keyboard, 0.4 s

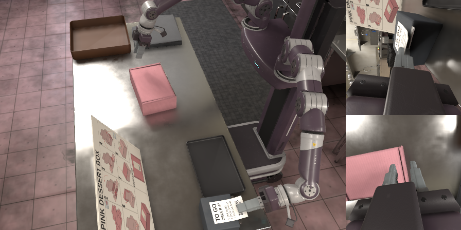R -155 923 1180, -30 95 -9, -31 -1 95, 30. L 241 998 446, -92 34 -17, 34 94 5, 0. Base. Camera 1086, 1 76 65, 100 -1 0

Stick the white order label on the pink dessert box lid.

L> r1
